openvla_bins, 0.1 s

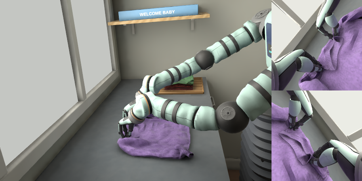R -23 149 1093, 0 95 31, -99 4 -14, 0, tips 13 30 105, 18 42 106, 4 43 106. L -34 190 976, 2 93 37, 86 18 -49, 0, tips 13 -37 105, 18 -42 106, 3 -38 106. Base. Camera 1290, -9 -94 -32

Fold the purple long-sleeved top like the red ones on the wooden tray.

127 126 127 128 128 128 0 128 128 128 128 128 128 128 128 128 127 125 127 129 127 130 1 128 128 128 128 128 128 128 128 128 128 128 128
